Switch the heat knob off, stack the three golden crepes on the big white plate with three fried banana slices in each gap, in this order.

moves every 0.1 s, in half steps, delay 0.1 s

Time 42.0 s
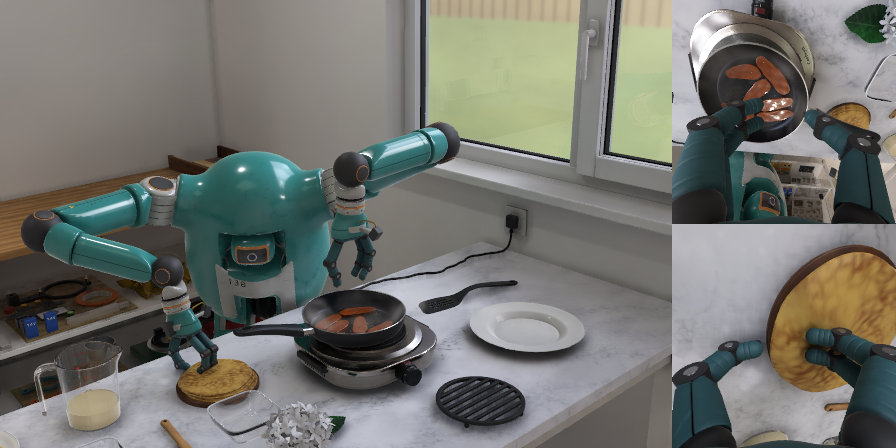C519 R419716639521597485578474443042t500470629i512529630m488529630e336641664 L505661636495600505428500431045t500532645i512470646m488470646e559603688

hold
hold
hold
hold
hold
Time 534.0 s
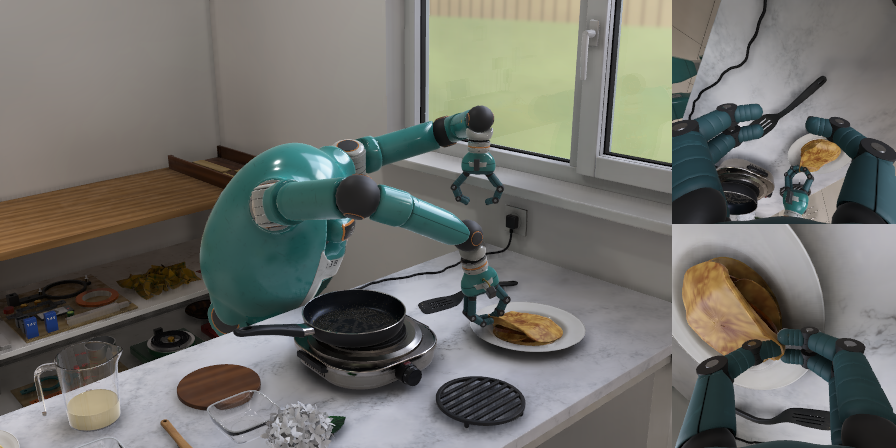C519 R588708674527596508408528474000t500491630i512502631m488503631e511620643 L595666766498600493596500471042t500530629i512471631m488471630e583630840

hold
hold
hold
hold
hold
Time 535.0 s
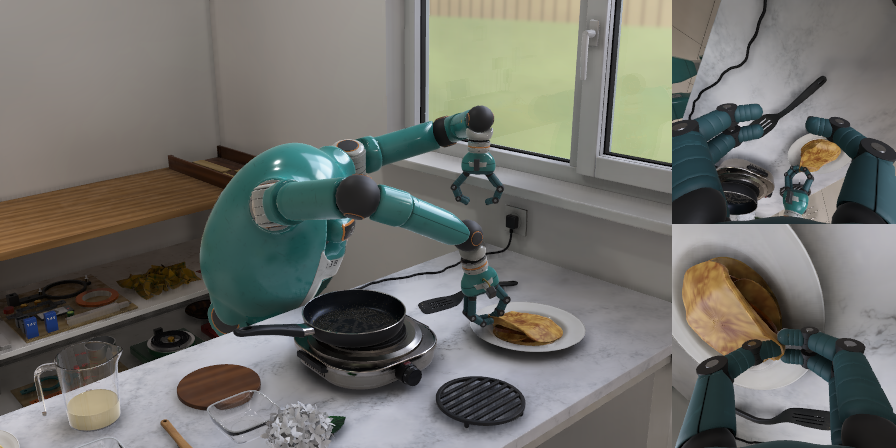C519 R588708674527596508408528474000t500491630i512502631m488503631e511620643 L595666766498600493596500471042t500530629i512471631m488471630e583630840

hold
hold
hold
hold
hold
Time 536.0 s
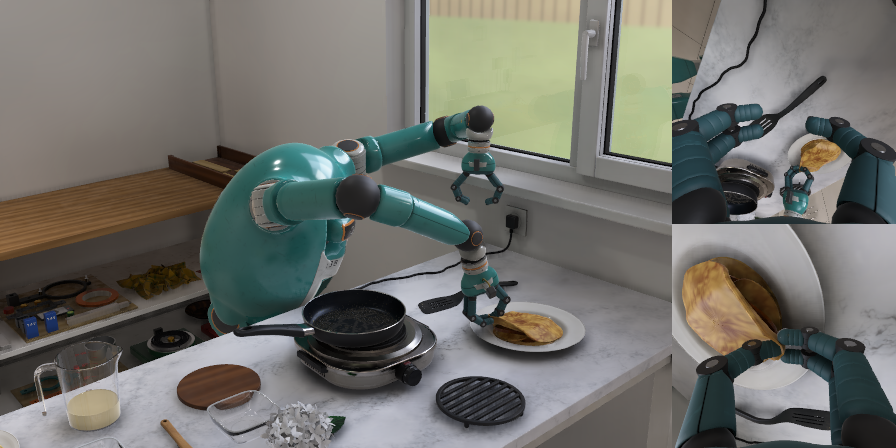C519 R588708674527596508408528474000t500491630i512502631m488503631e511620643 L595666766498600493596500471042t500530629i512471631m488471630e583630840

hold
hold
hold
hold
hold
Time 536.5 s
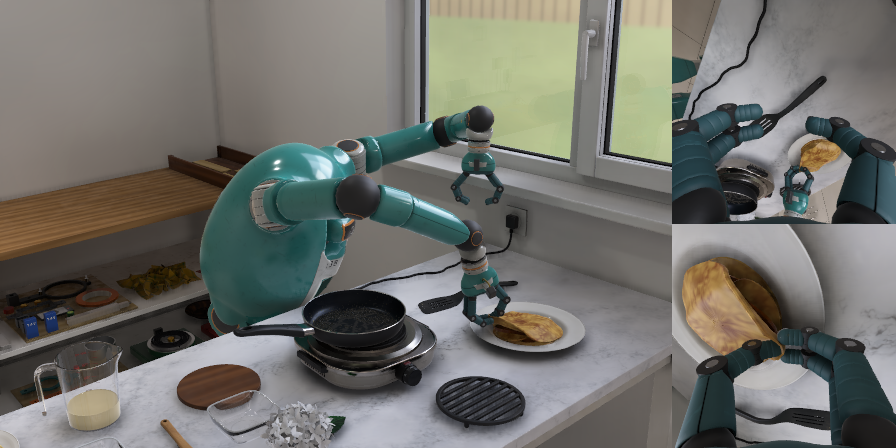C519 R588708674527596508408528474000t500491630i512502631m488503631e511620643 L595666766498600493596500471042t500530629i512471631m488471630e583630840

hold
hold
hold
hold
R503504501503500489500
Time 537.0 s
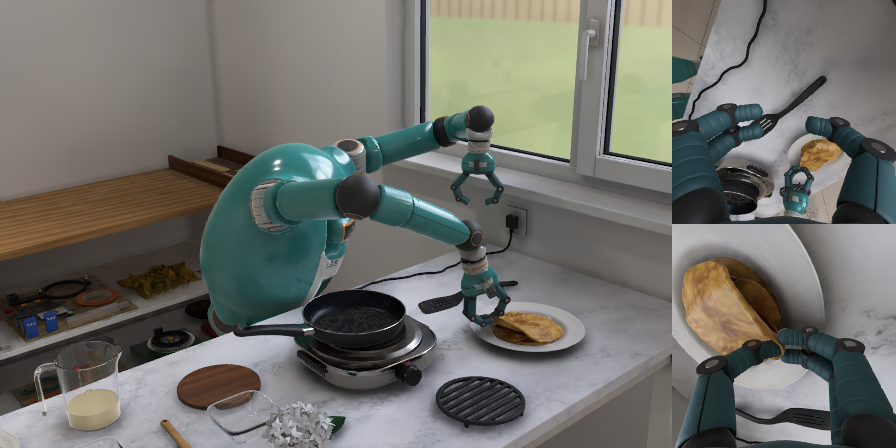C519 R588708674527596508408528474000t500491630i512502631m488503631e511620643 L595666766498600493596500471042t500530629i512471631m488471630e583630840

R503506501505500482500
R496504499502500493500t500501497i500502499m500501498
R493500498498500507500t500492499i500513500m500512499
R496498499499500509500t500486500i500520500m500519499
R496496499499500504500t500499500i500505500m500505500
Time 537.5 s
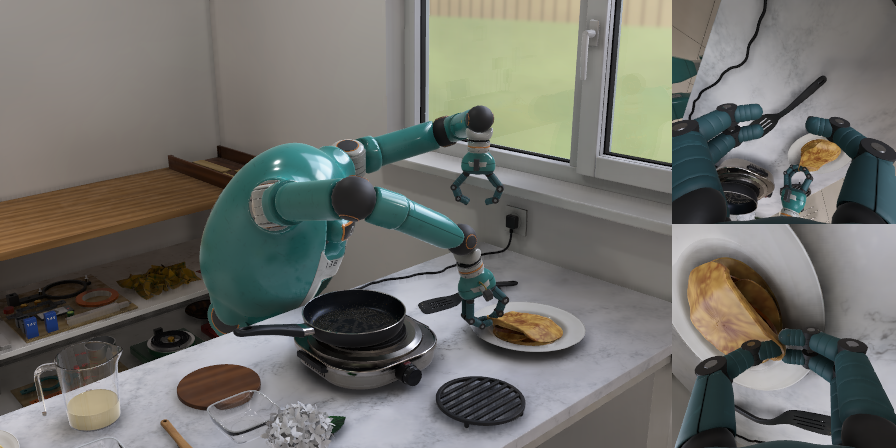C519 R588709674531595508409532474000t500489629i512505630m488506630e509620642 L595665766498600493596500471042t500530629i512471631m488471630e583630840

R491482497498500507500t500496500i500507500m500507500
R484466497496500514500t500498500
R482454495495500516500t500487501i500513500m500512500
R481446494495500516500t500484501i500515500m500515500
R477430493495500516500t500487501e490462509
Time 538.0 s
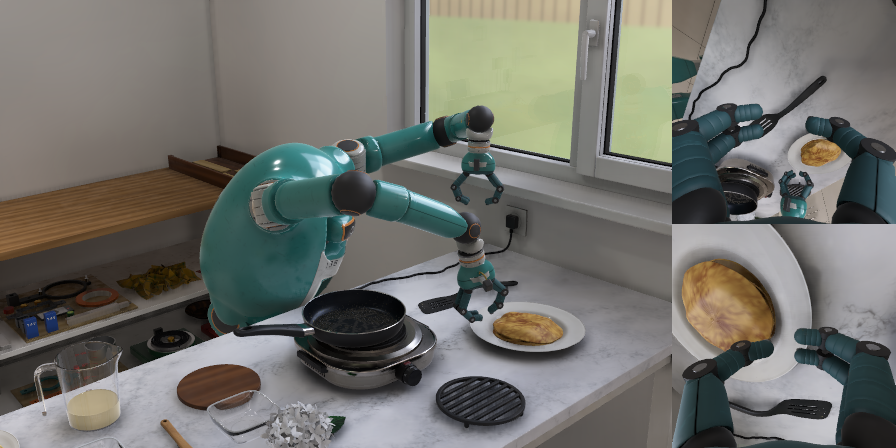C519 R585702673522597506406523473024t500479630i512520631m488520630e509616642 L595666766498600493596500471042t500530629i512471631m488471630e583630840

R471416495495500516500e484456509
R459412497497500516500t500498500e474456504
R447418498497500516500t500500499
R433424501497500511500
R424434506497500509500
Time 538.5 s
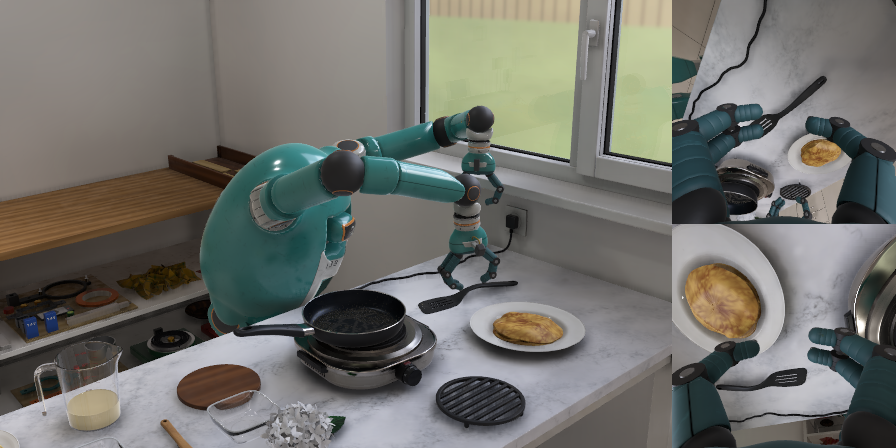C519 R574681672508600502404508473048t500467630i512532631m488532630e503606643 L595666766498600493596500471042t500530629i512471631m488471630e583630840

R418442508499500509500
R418448508499500509500
R427456509
R441464507499500504500e456484493
R466480505e476490497
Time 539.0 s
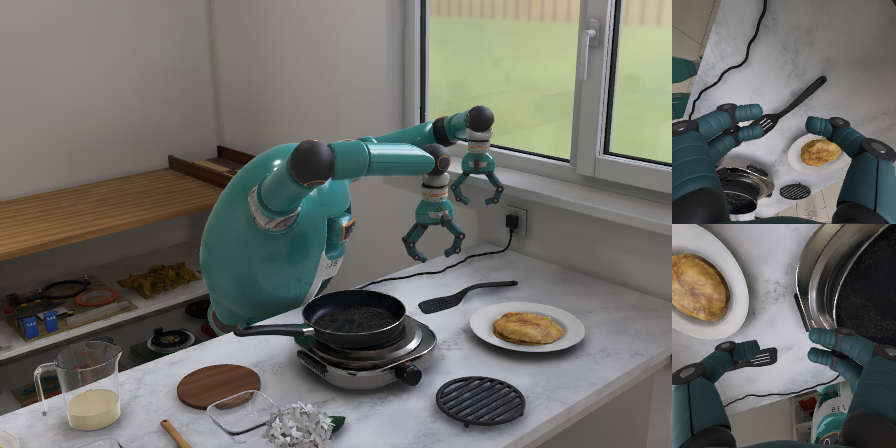C519 R553666674502600500404502473048t500467630i512532631m488532630e487600639 L595666766498600493596500471042t500530629i512471631m488471630e583630840

Re496498499
hold
R502500499
hold
hold
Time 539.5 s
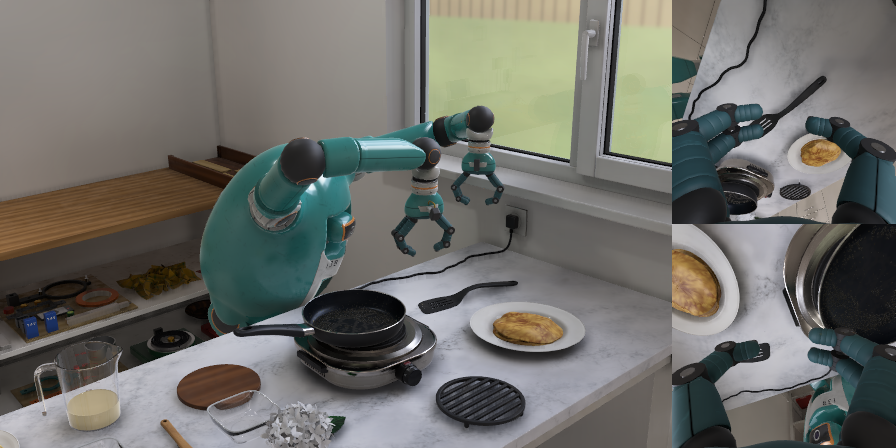C519 R549663674500600500404500473048t500467630i512532631m488532630e484599638 L595666766498600493596500471042t500530629i512471631m488471630e583630840

hold
hold
hold
hold
hold
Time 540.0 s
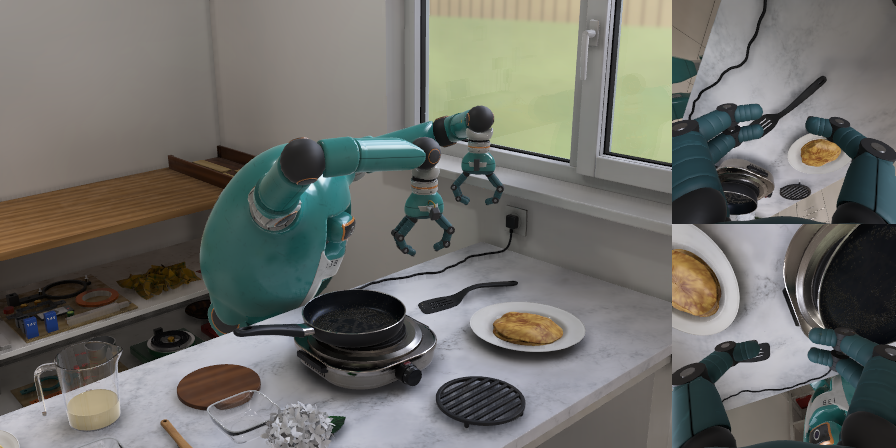C519 R549663674500600500404500473048t500467630i512532631m488532630e483598638 L595666766498600493596500471042t500530629i512471631m488471630e583630840

hold
hold
hold
hold
hold
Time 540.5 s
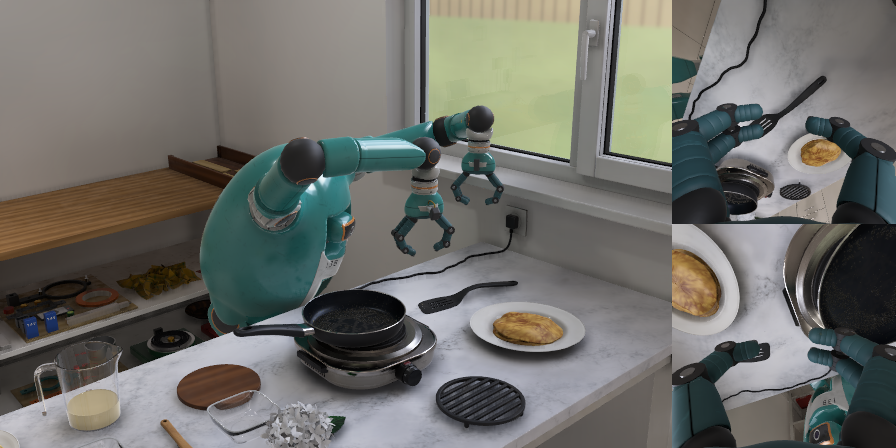C519 R549663674500600500404500473048t500467630i512532631m488532630e483598638 L595666766498600493596500471042t500530629i512471631m488471630e583630840

hold
hold
hold
hold
hold
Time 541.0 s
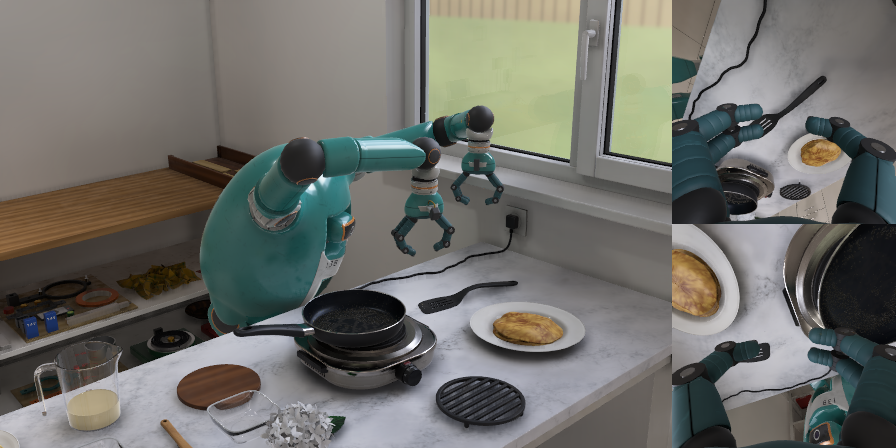C519 R549663674500600500404500473048t500467630i512532631m488532630e483598638 L595666766498600493596500471042t500530629i512471631m488471630e583630840

hold
hold
hold
hold
hold
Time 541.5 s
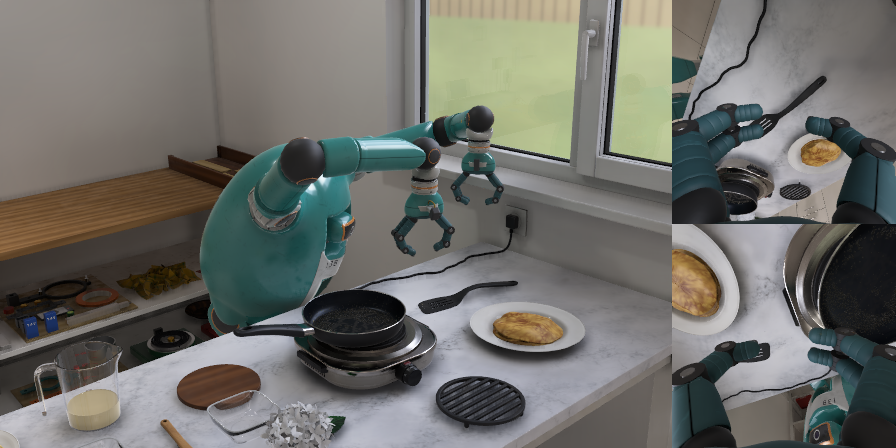C519 R549663674500600500404500473048t500467630i512532631m488532630e483598638 L595666766498600493596500471042t500530629i512471631m488471630e583630840

hold
hold
hold
hold
hold
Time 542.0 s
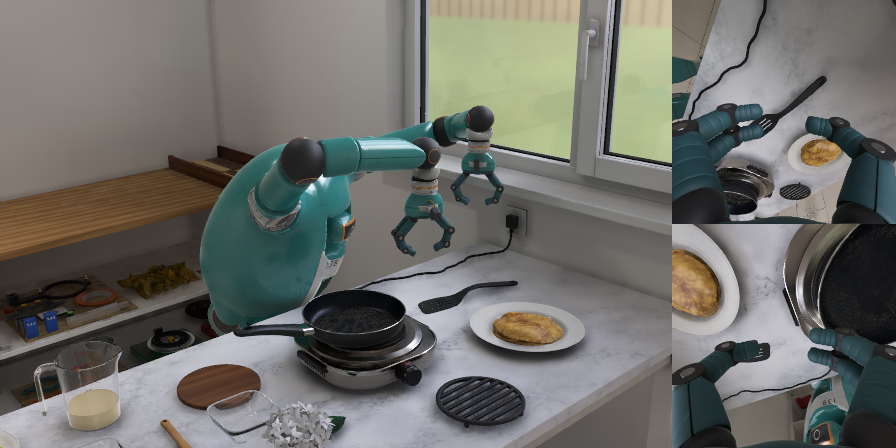C519 R549663674500600500404500473048t500467630i512532631m488532630e483598638 L595666766498600493596500471042t500530629i512471631m488471630e583630840

hold
hold
hold
hold
hold
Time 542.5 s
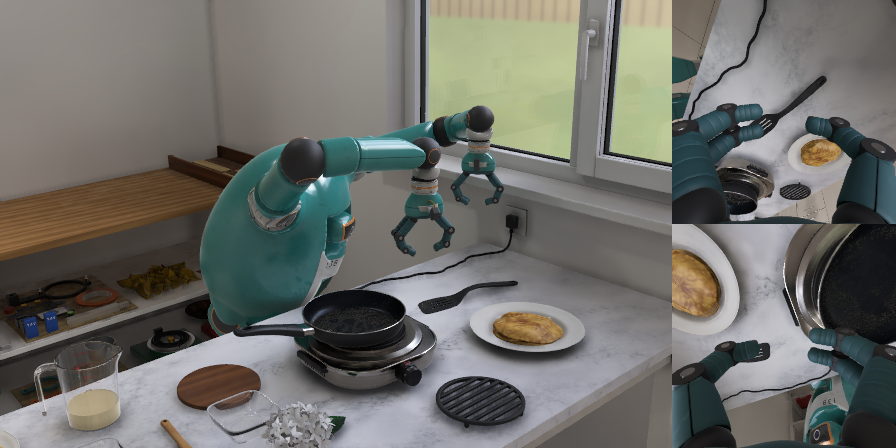C519 R549663674500600500404500473048t500467630i512532631m488532630e483598638 L595666766498600493596500471042t500530629i512471631m488471630e583630840

hold
hold
hold
hold
hold
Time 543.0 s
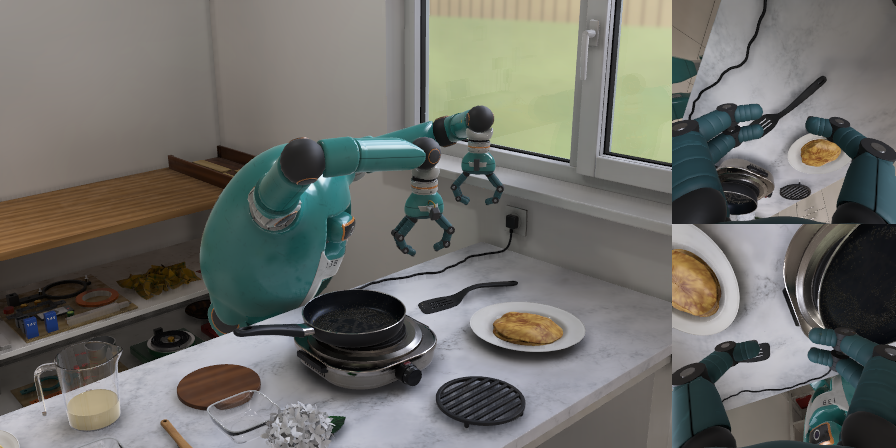C519 R549663674500600500404500473048t500467630i512532631m488532630e483598638 L595666766498600493596500471042t500530629i512471631m488471630e583630840

hold
hold
hold
hold
hold
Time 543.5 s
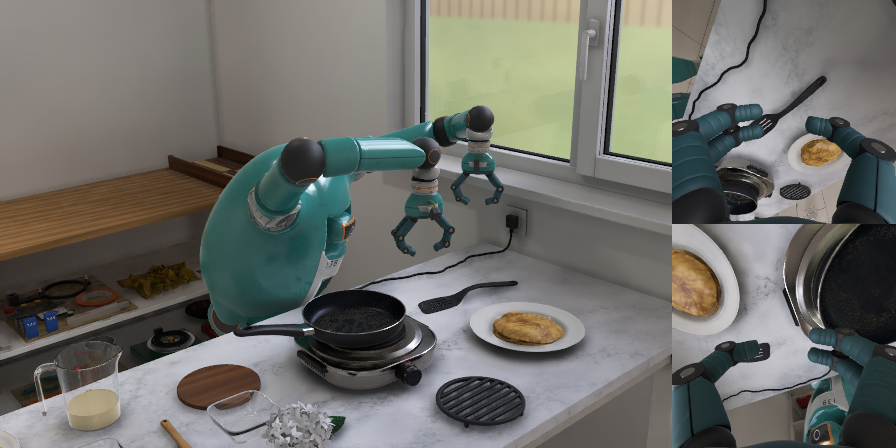C519 R549663674500600500404500473048t500467630i512532631m488532630e483598638 L595666766498600493596500471042t500530629i512471631m488471630e583630840

hold
hold
hold
hold
hold
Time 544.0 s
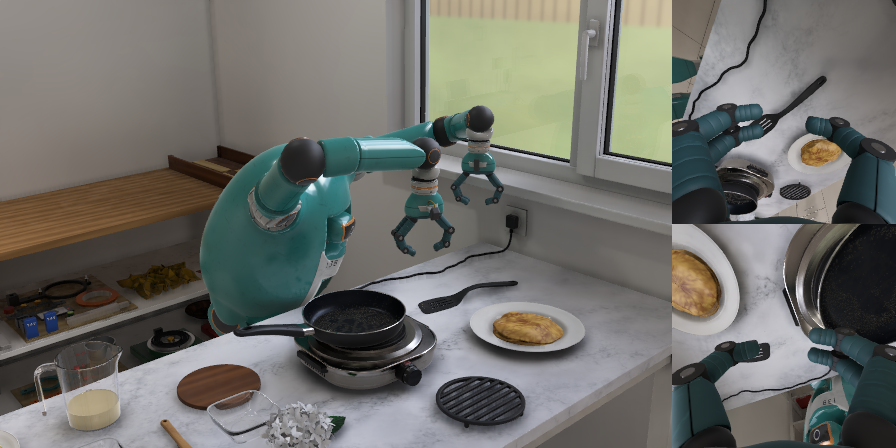C519 R549663674500600500404500473048t500467630i512532631m488532630e483598638 L595666766498600493596500471042t500530629i512471631m488471630e583630840

done
